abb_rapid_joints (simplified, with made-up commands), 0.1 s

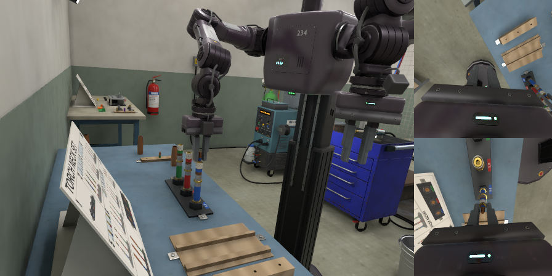R joints 97 2 -119 73 -64 14 88, 519 7 174, 0 -1 -100, -96 27 0, 16. L joints 120 70 -122 101 -84 9 -23, 449 400 286, 0 0 -100, 63 -78 0, 20. Torso joints 827. Base. Camera 1002 612 434, -62 -74 -25, -78 62 8
T_ROB_R: MoveAbsJ [96.7,1.8,-119.2,72.6,-64.0,14.5,88.2], v10, fine, tool0;
T_ROB_R: g_MoveTo 15.5;
T_ROB_L: MoveAbsJ [119.6,70.5,-121.9,101.0,-84.2,8.6,-22.9], v10, fine, tool0;
T_ROB_L: g_MoveTo 19.7;
Set_torso [826.9];
Set_base [0.0,0.0,0.0];

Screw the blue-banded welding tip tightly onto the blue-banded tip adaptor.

T_ROB_R: MoveAbsJ [100.0,0.2,-124.4,74.2,-59.1,18.1,63.3], v300, fine, tool0;
